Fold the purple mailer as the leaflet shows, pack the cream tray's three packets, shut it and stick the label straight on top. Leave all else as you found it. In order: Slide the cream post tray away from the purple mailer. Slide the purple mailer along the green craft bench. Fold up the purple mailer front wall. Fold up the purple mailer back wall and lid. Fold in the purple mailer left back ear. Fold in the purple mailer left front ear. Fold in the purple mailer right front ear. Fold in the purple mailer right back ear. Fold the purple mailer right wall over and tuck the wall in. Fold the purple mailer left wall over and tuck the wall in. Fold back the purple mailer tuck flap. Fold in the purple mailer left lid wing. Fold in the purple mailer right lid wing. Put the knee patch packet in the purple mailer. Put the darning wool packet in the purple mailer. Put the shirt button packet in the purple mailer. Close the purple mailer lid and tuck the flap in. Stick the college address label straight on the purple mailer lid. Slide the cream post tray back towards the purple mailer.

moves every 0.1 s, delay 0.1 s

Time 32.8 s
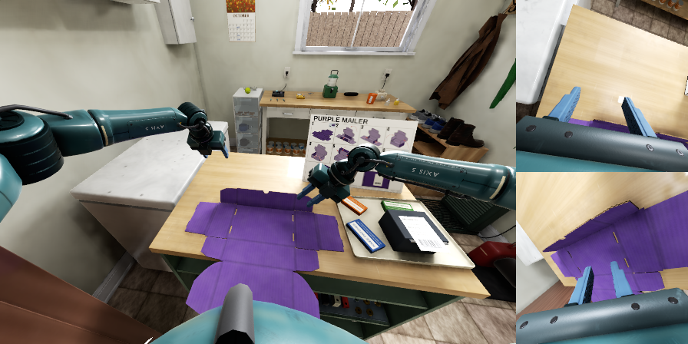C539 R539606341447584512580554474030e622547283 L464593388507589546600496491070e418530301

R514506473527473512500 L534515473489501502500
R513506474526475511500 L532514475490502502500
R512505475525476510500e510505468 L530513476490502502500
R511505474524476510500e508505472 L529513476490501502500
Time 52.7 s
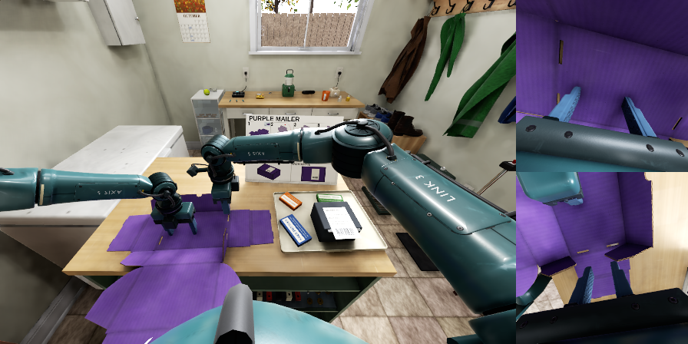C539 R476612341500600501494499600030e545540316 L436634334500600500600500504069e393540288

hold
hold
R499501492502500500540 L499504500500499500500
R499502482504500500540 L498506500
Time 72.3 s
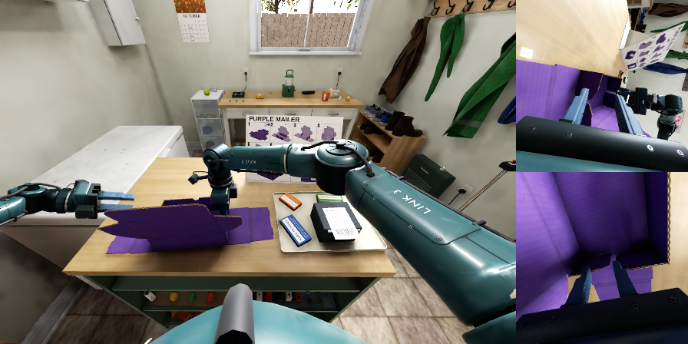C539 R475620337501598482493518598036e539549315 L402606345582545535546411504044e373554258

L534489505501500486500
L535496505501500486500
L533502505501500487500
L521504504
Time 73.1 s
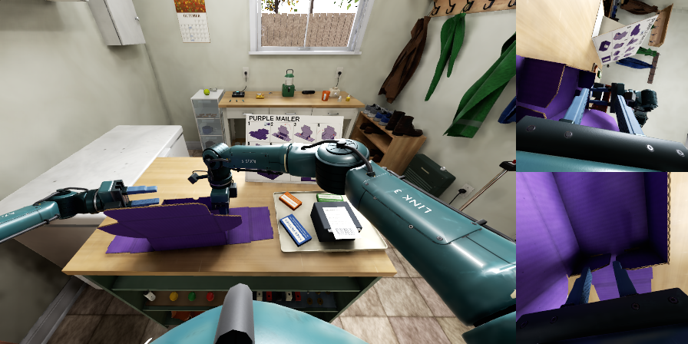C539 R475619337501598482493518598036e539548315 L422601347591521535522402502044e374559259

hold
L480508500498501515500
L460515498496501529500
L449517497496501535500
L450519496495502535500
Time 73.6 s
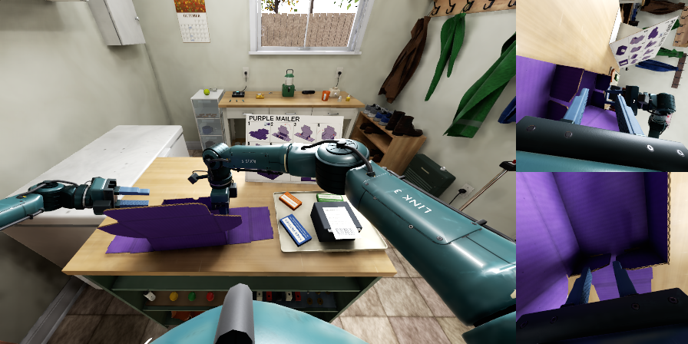C539 R475619337501598482493518598036e539548315 L411605346583545533546412505044e373554258

L456524497492503534500e500481506
L464531498489504533500e505485514
L469535499486504533500e509490522
L470536498485505533500e513491528
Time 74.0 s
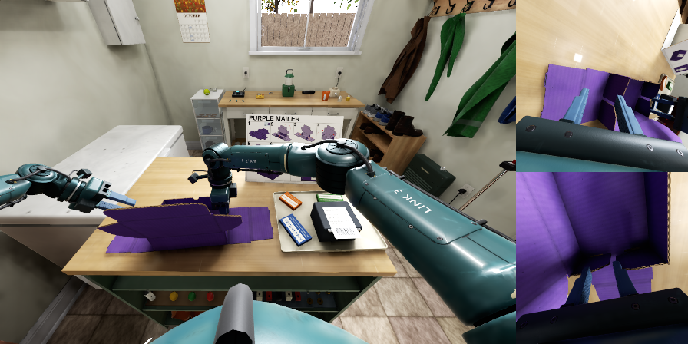C539 R475619337501598482493518598037e540549315 L394615344552582522583445510044e373547260

L469535498485505533500
L472532498486505530500
L482521499491503520500
L493509501
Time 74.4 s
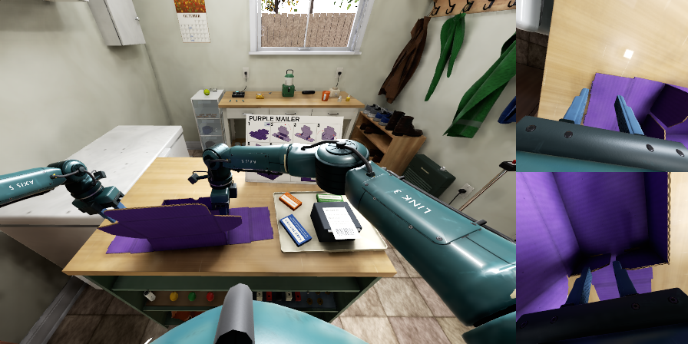C539 R474620337501598482493518598036e539549315 L381628343512599502599487510044e379545272

L499503501
hold
hold
hold
L502508502
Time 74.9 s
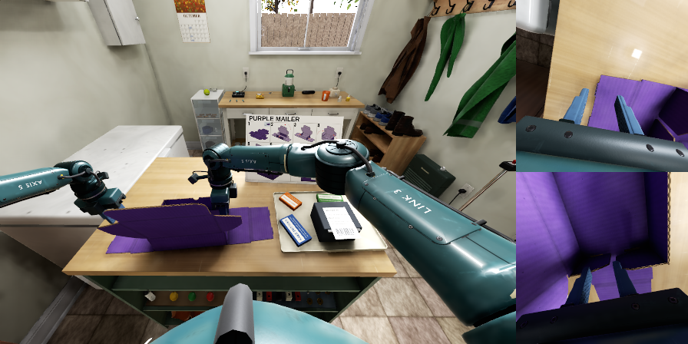C539 R474620337501598482493518598037e539549315 L381628343509600501599491510044e380545274

L503514502
L504517503500500501500
L504515503
L503510502
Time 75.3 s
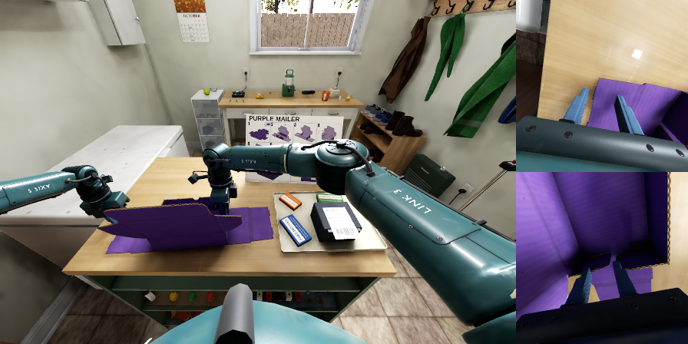C539 R475620337501598482493518598036e539549315 L382633343509600501599491510044e381547275

hold
L500504501
hold
L501504501
L505503501
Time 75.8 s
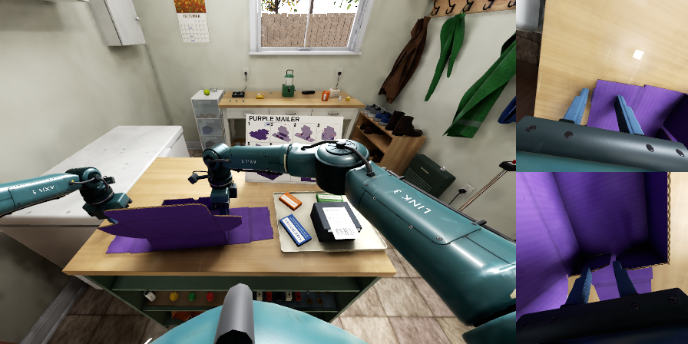C539 R474620337501598482493518598037e539549315 L382634343508600501599492510044e382548276

L510502502
L510502502
hold
hold
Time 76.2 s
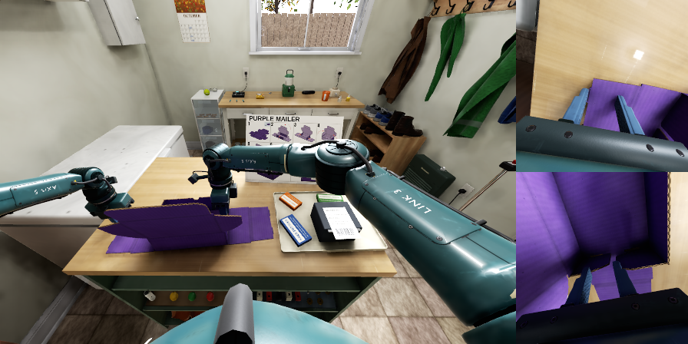C539 R475620337501598482493518598036e540549315 L384634343507600501599493510045e382547276

L505496502500501495500
L506490502501501491500
L506485502504500483500
L506484502508499475500
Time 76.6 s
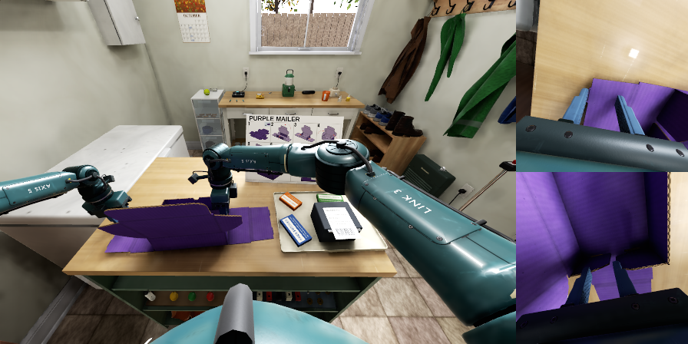C539 R475620337501598482493518598036e540549315 L384632343514599502599486510046e381547274

L507484502512497470500
L507485502514495468500
L508486502514494467500
L509488502513493468500
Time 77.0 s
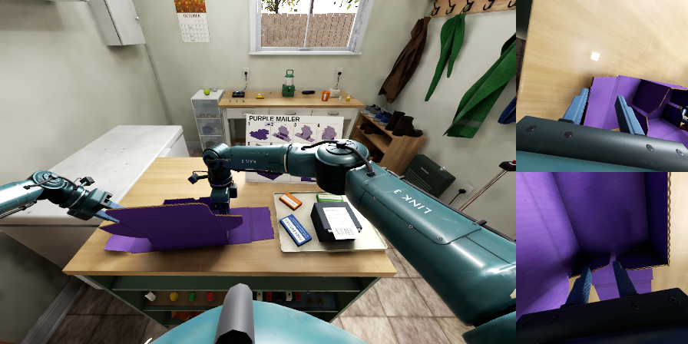C539 R475620337501598482493518598037e540549315 L385625343551584520584446509045e377551266

L515489503510495471500
L517488503506496476500
L519481503503498484500
L520475504502499490500
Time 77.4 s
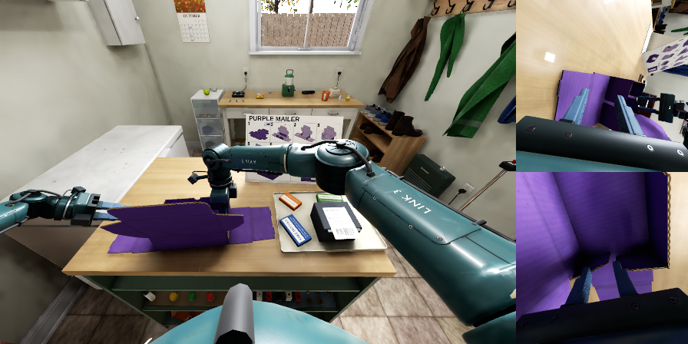C539 R474620337501598482493518598037e539549315 L391620344576556533558418506044e376559263

L522471504501500493500
L524472504501500493500
L527474504501500491500
L529479504501501489500e498496498
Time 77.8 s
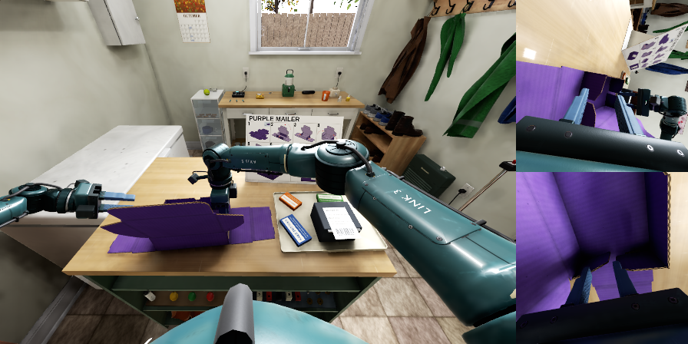C539 R474620337501598482493518598037e539549315 L401608345582546535548412504044e373556258

L532483505501501487500
L535488505501500486500
L536496505501500486500
L533502505501500487500
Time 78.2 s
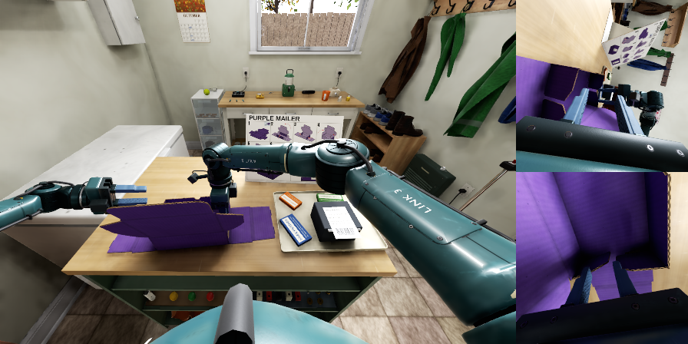C539 R474619337501598482493518598037e540548315 L415600346589530535531405503044e373556258

L520504504
L507502502500500497500
L500501501
hold
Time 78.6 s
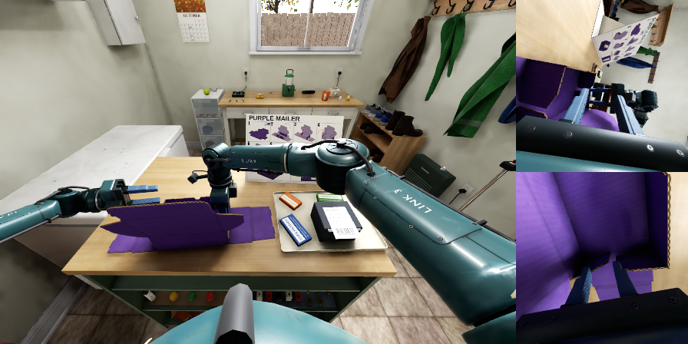C539 R474619337501598482493518598037e540548315 L423601347591521535522402502044e375559259

L496503501500500503500
L480508499498500515500
L462514498496501527500
L451516497496501534500
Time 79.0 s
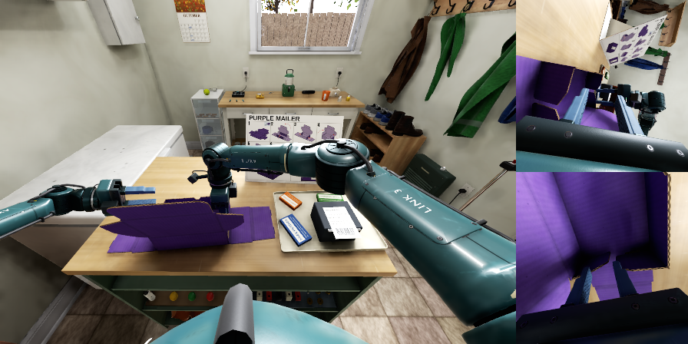C539 R474619337501598482493518598037e540548315 L417603346588534534535406503044e374558259

L450518497495502535500
L457524497492503534500
L464531498489504534500e505484516
L468535499487505533500
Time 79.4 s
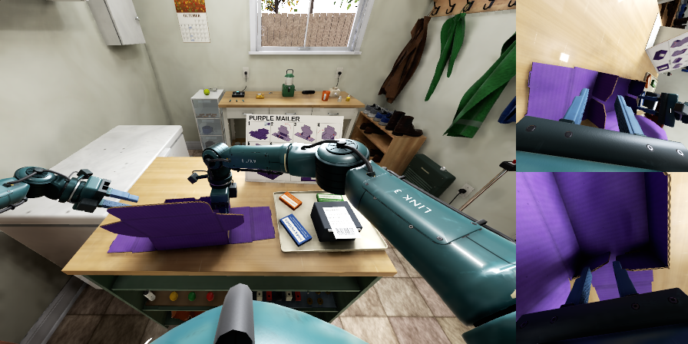C539 R474619337501598482493518598037e540548315 L398611345561575526576435508044e372550258

L470535499486505532500
L470536498485505533500
L472532498486504531500
L483520499491503520500
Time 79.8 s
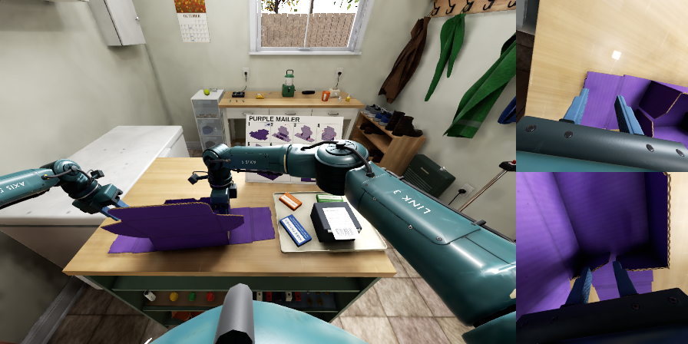C539 R474620337501598482493518598037e539549315 L385626343521598506597478510044e377546269

L494508501
L499503501
hold
hold
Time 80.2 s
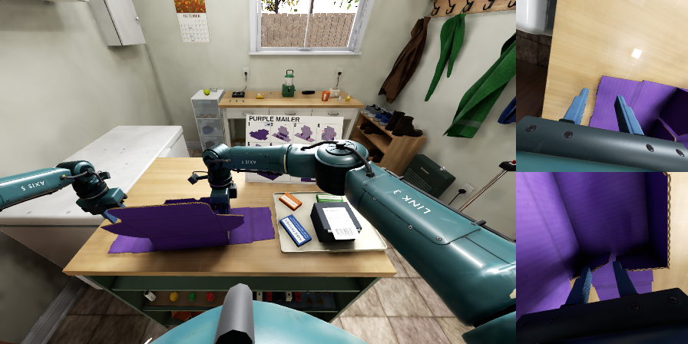C539 R474620337501598482493518598037e539549315 L381629343509600501599491510044e380546273

hold
L503507502
L505513502
L506517502500500501500
L505515502
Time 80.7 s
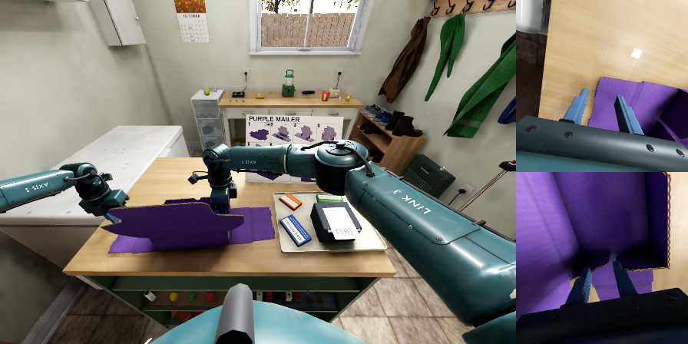C539 R474620337501598482493518598037e539549315 L383631343509600501599491510044e381548274

L503510502
L501504502
hold
hold
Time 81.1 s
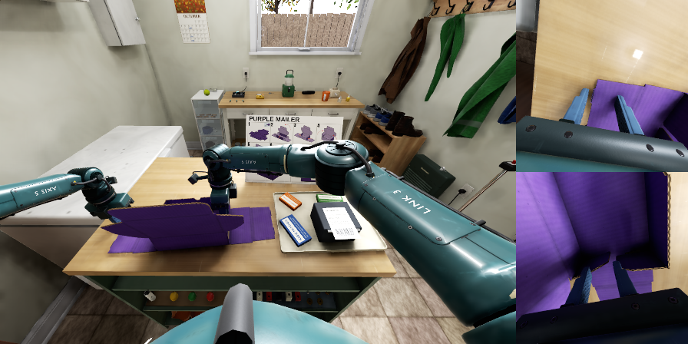C539 R474620337501598482493518598037e539549315 L384635344508600501599492510044e382549275

L506503502
L511503502
L510502502
hold
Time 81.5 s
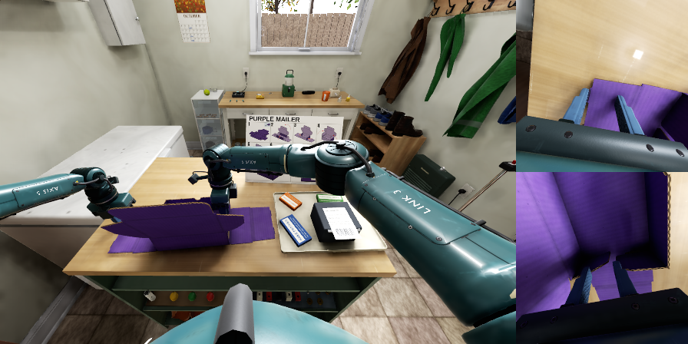C539 R474620337501598482493518598037e539549315 L386635344507600501599493510045e382549275

L505502502
hold
L505501502
L506497502500500495500
L506491502501500491500
L507485502504500483500
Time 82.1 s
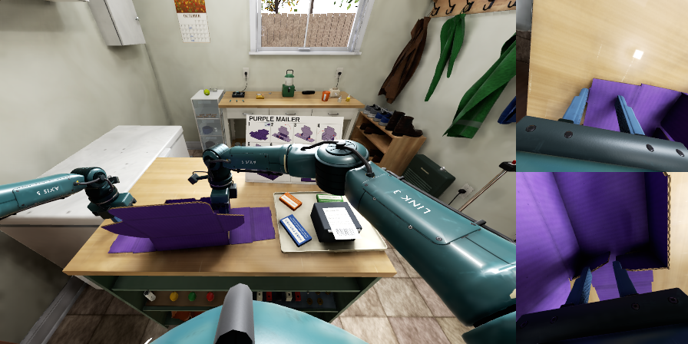C539 R474620337501598482493518598037e540549315 L386634344508600501599492510046e382549275

L507483502508499475500
L505484502511497470500
R502512500500500499497 L505485502513495469500
L506486502514494468500
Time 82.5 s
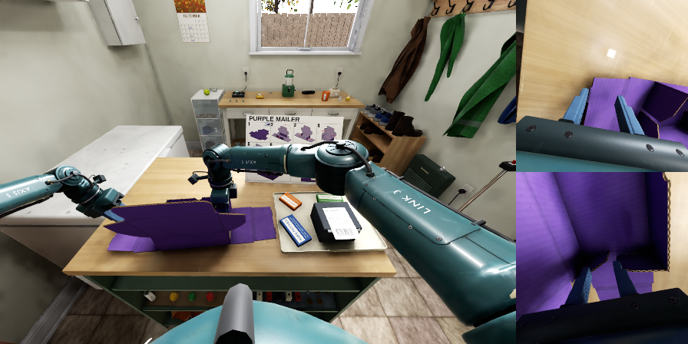C539 R474620337501598482493518598037e540549315 L387628344537592511592462510045e378551269

L507487502513493469500
L511488502510494472500
L516487503507496476500
L519481504504498483500
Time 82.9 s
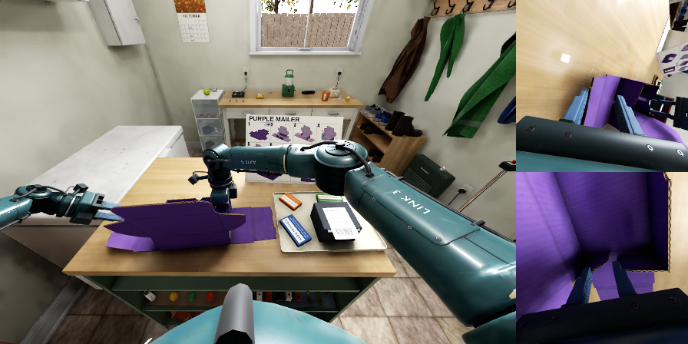C539 R475620337501598481493519598035e539549315 L390622344570565530566426507045e376558262

L521475504502500490500
R502512502502500500500 L524471504501500493500
L526472504500500492500e494489493
L528474504500500490500
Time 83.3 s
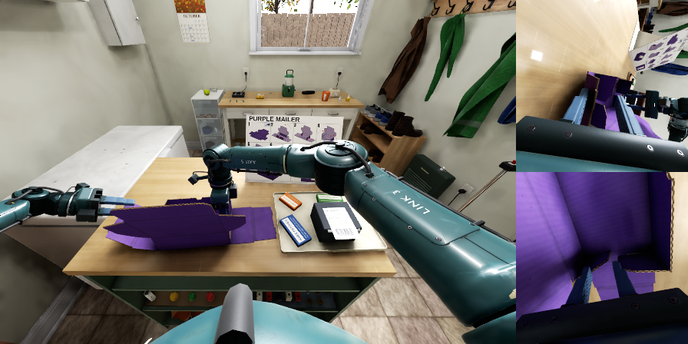C539 R475620337501598480493520598036e539549315 L398613345580550534552415504045e374558259

L530478504501500489500
L532484505501500487500
L535489505501500486500
L536496505501500486500
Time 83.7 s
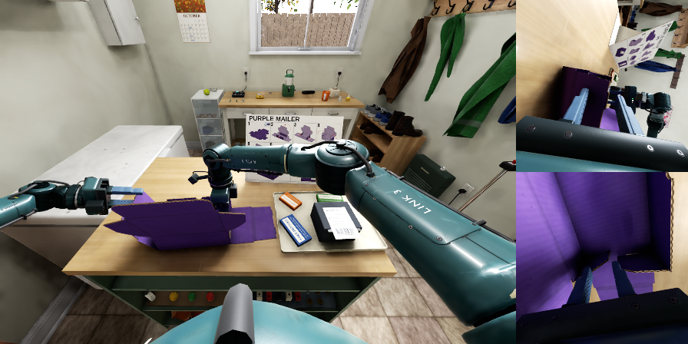C539 R475620337501598481493519598034e540549315 L411602346586537535538408503044e373556258

L533501505501500488500
L520504504501500492500
L508503502
hold
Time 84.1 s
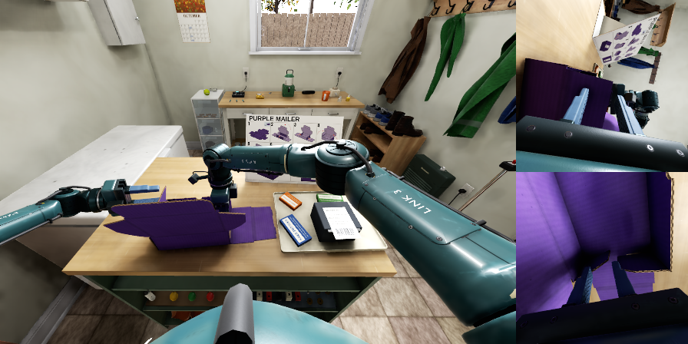C539 R475620337501598481493519598034e540549315 L424601347591522535522403502044e375561259

hold
L495515501
L490529500499501502500
L489539500498501507500
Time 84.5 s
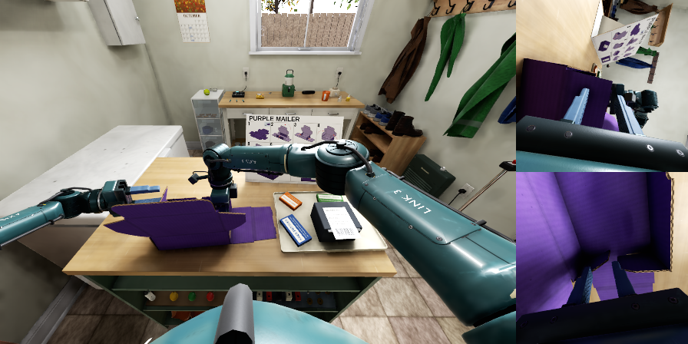C539 R475620337501598481493519598034e539549315 L423603348591521535522402501044e375562259

L493539500498501514500
L500527501497501522500
L504515502495502530500e493472501
L505508502495502533500e493466503
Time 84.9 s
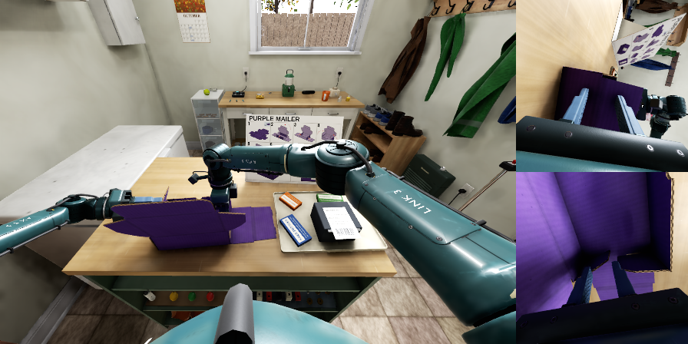C539 R475620337501598481493519598034e540549315 L420615347587538533539408503045e376563261

L505507502494503533500
L505507502491505532500
L506508502488506531500
L505508501487506531500
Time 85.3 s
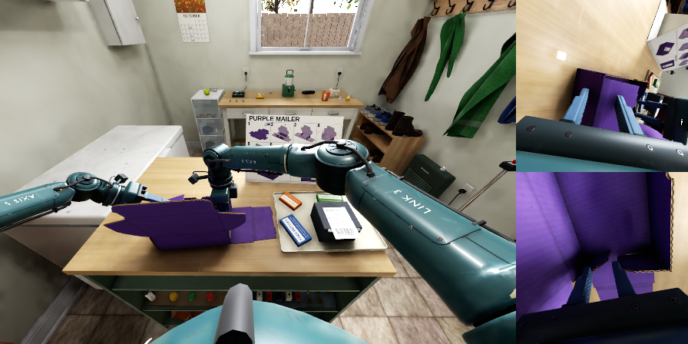C539 R475620337501598481493519598034e540549315 L422617347562575525576435507044e376550265

L505510501487505531500
L503512501488503532500
L502514501490502531500e532481537
L500517501493501524500e528487529
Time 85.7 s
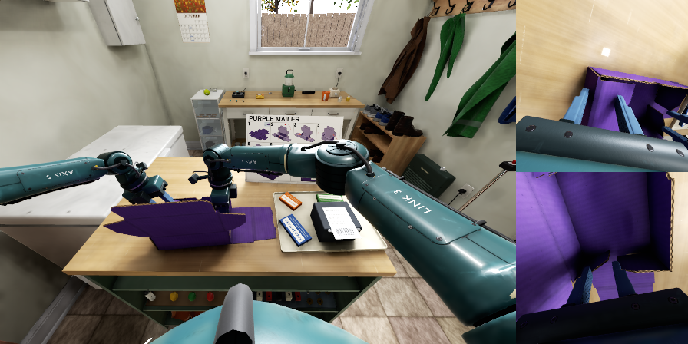C539 R475620337501598481493519598034e539549315 L424619347525597507596475509044e384540279

R501512502 L498520502499500515500e517498517
R500511502 L495522503512499509500e497502497
R499508502 L495520504525499506500e481506481
R500500502 L493514505530499504500e476507475
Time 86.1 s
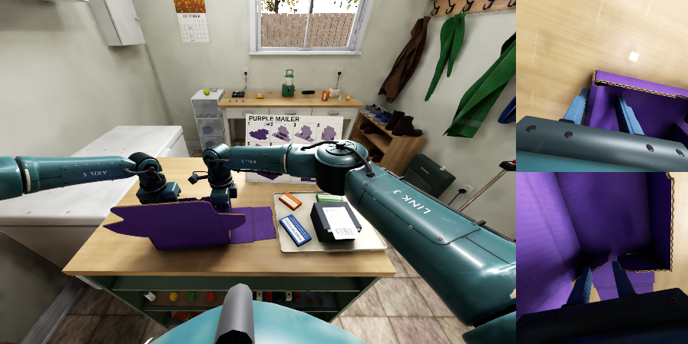C539 R474620337501598481493519598034e539549315 L423626348500600508600499509044e390538285

R501491502 L493509505529499503500e479511477
R502488502 L495504503521500502500e485508483
L499501500
L499501500502500500500
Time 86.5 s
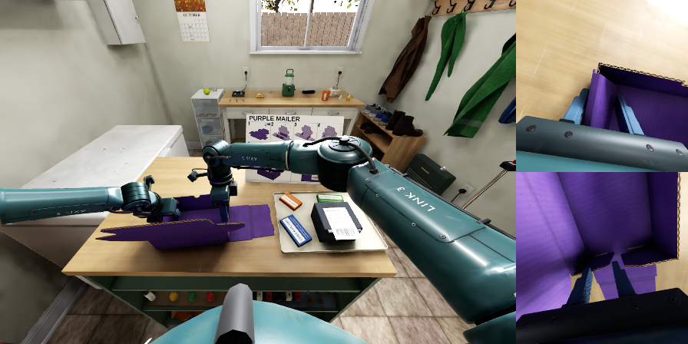C539 R475617337501598482493518598034e541547315 L422630348496589545600500509044e382541276

hold
hold
R500500500
L499502501500500500463
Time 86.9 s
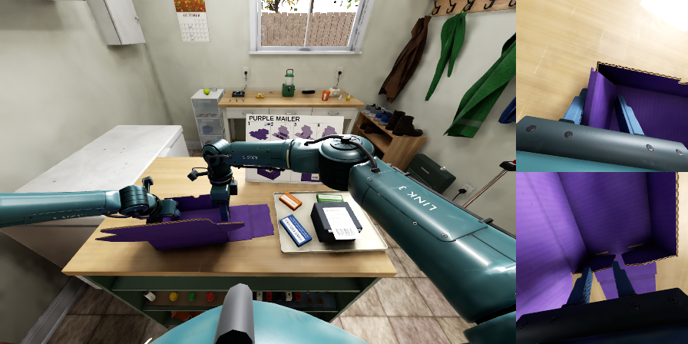C539 R475616337501598482493518598034e541546315 L422630348497588547600499509045e382541275

L498502501
L497502500
L495502499
L495502500
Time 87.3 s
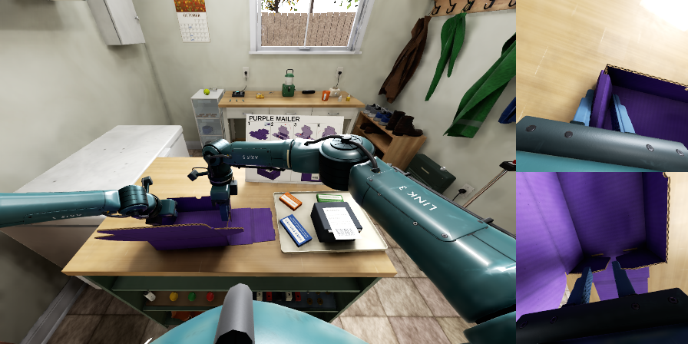C539 R475616337501598482493518598034e541546315 L421630348497589546600499509024e382541275

L495501500e498505496
L497501501
hold
hold
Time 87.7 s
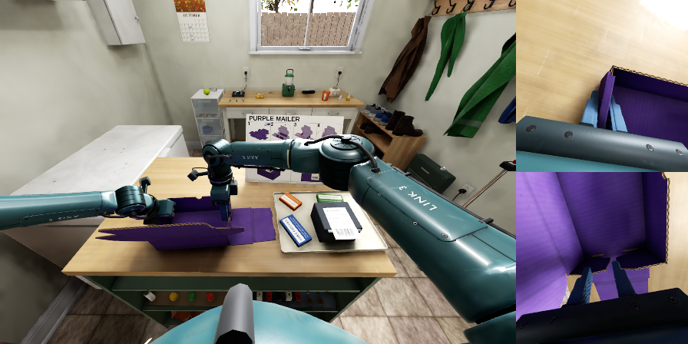C539 R475616337501598482493518598034e541546315 L420630348497589546600498508012e381542273

L499501501501499501496
hold
L500503501500499501497
L500507501
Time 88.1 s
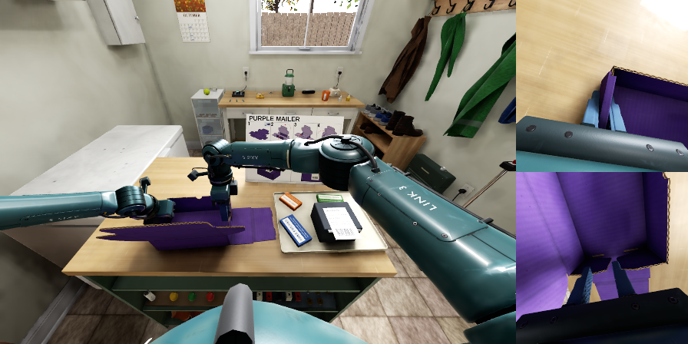C539 R475616337501598482493518598034e541546315 L420630348497589546600499509010e381542274

L500511501
L499515501500500500500
L499519500
L500522500
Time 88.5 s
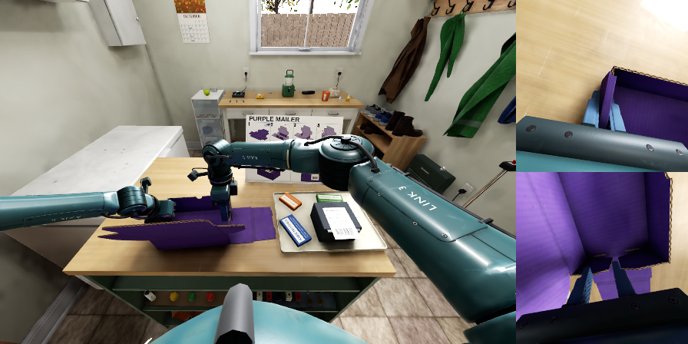C539 R475616337501598482493518598034e541547316 L420631349496588547600499509010e381543275

L500523500
L500523500
hold
hold
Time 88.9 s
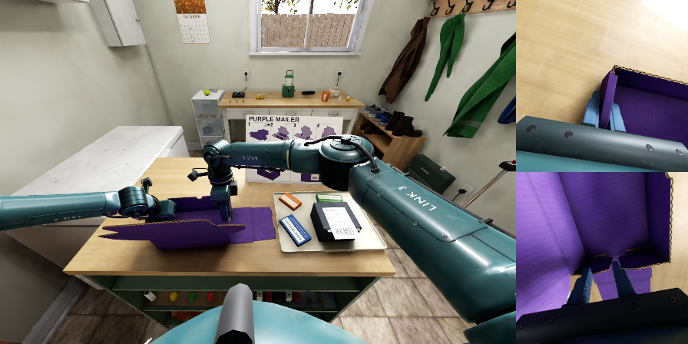C538 R475616337501598482493518598034e540547316 L420632349496589546600500509009e381543276

hold
hold
L500521501
L500522502
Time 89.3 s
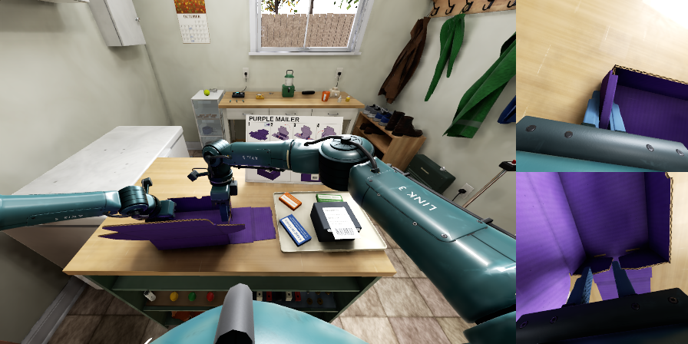C538 R475616337501598482493518598034e541547316 L420632349496589545600500509009e381543276

hold
hold
hold
L500522502503500500507
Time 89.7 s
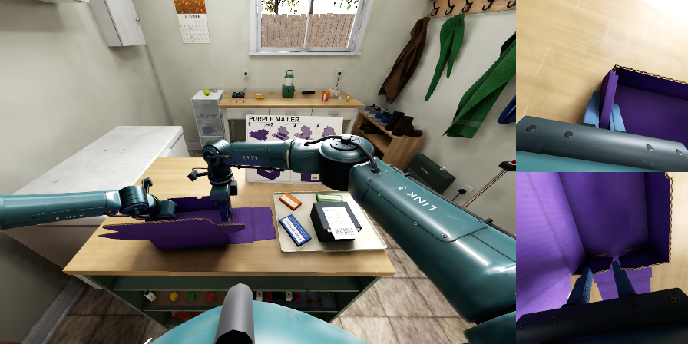C538 R475616337501598482493518598034e541547316 L420632349496590544600500509009e381543276

hold
L500523502
hold
hold
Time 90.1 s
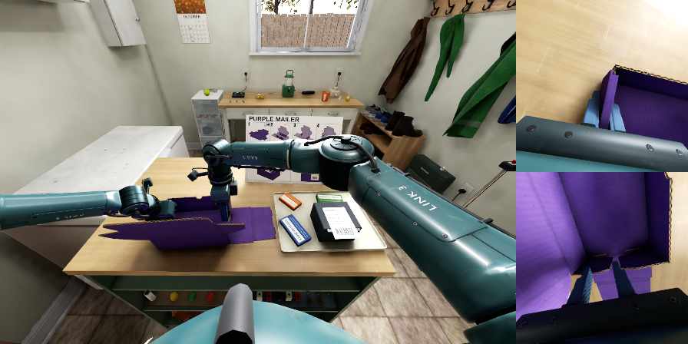C538 R475616337501598482493518598034e541547316 L420632349496590544600500509010e381543276

hold
hold
hold
hold
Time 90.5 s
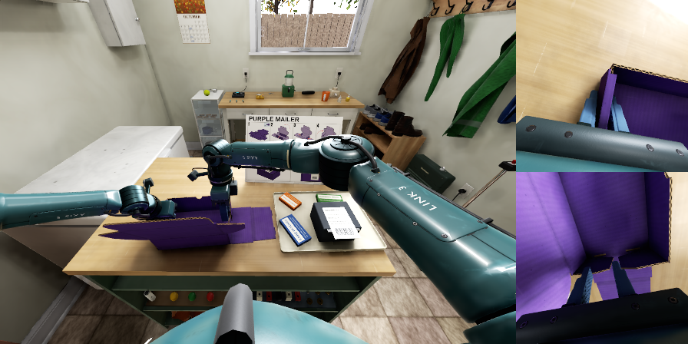C538 R475616337501598482493518598034e540547316 L420632349498590543600499507016e381543276

hold
hold
hold
hold
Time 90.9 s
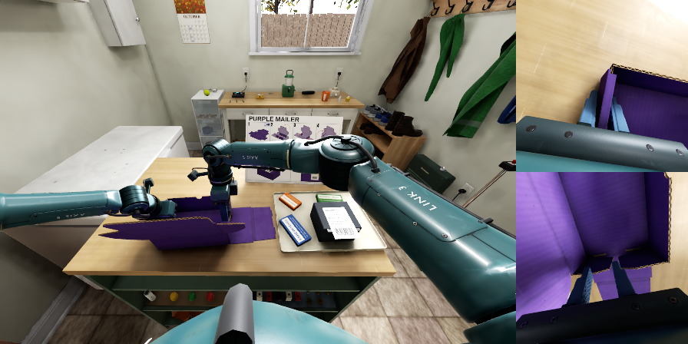C538 R475616337501598482493518598034e540547316 L420632349498590543600499507016e382543276

hold
hold
hold
hold
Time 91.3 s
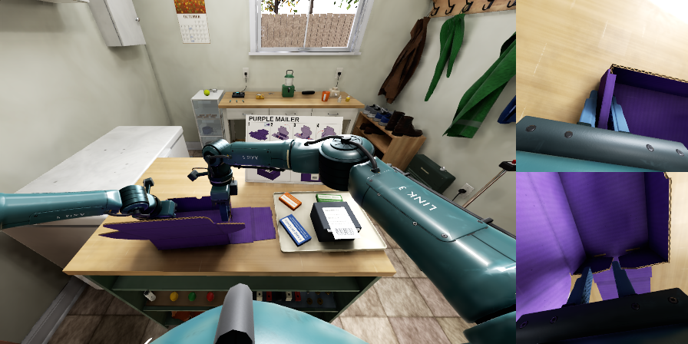C538 R475616337501598482493518598034e540547316 L420632349497590543600500507016e382543276

hold
hold
hold
hold
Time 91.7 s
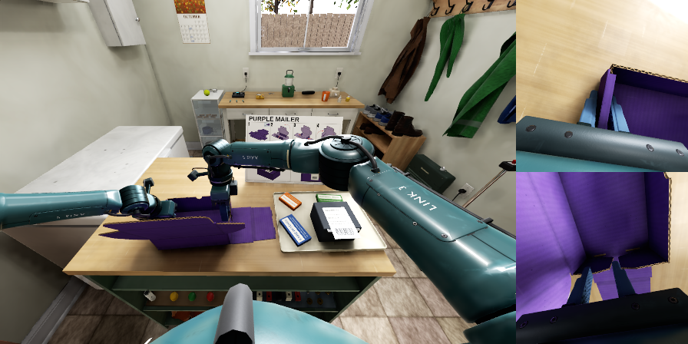C538 R475616337501598482493518598034e540547316 L420632349497590543600500507016e382543276

hold
hold
hold
R499501504501500500511 L497520503505497500484
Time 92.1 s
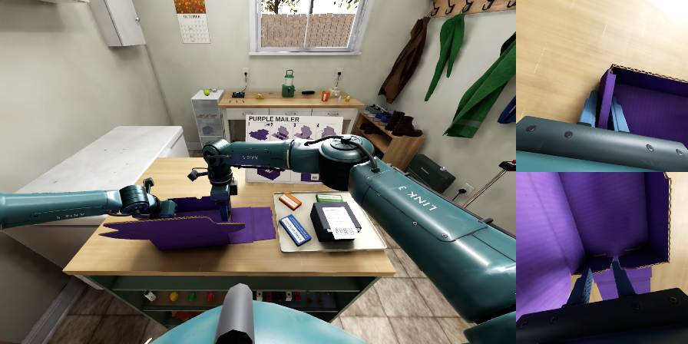C538 R475616337501598482493518598034e540547316 L420632349498590543600500507016e382543276

R503499511509503501500 L497510503
R510497519516507501500 L496500503
R520497517512518501500 L489498503
R526498510504528503500 L481498502e492499489
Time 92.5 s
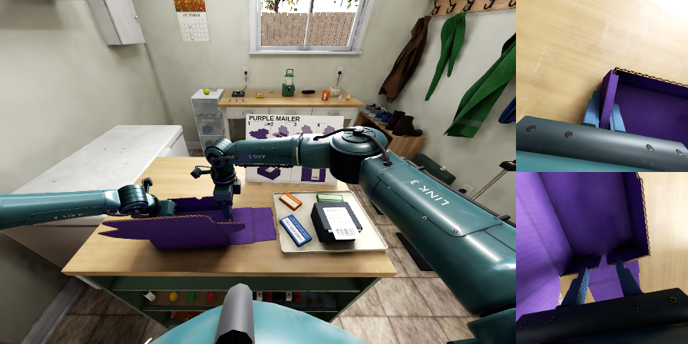C539 R478615341499600497501503600045e546543316 L420632347497590543600499508009e381543274

R529500506499533504500 L477500500504500501500
R529501507498534504500 L478501500
R528502507498534503500 L485503500e494506490
R527505508498534503500 L492504500e496509493
